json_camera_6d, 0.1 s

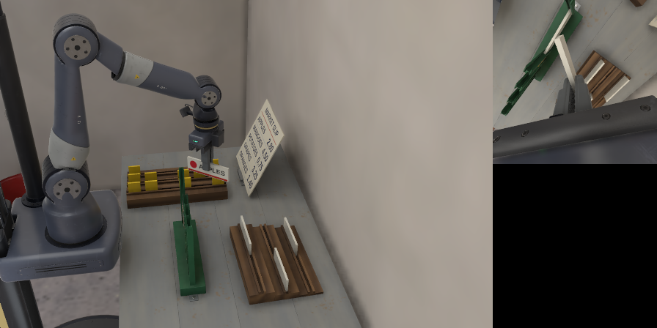R -107 3 1510, -1 83 55, 45 -49 75, 5. Base. Camera 1135, 2 -83 -55
{"arm": {"position": [-0.107, 0.003, 1.510], "rotation": [-0.894, -0.258, 0.367, 0.448, -0.491, 0.747], "gripper": 0.005}, "base": [0.000, 0.000, 0.000]}

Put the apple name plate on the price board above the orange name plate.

{"arm": {"position": [-0.139, 0.002, 1.511], "rotation": [-0.632, -0.434, 0.642, 0.775, -0.340, 0.534], "gripper": 0.000}, "base": [0.000, 0.000, 0.000]}
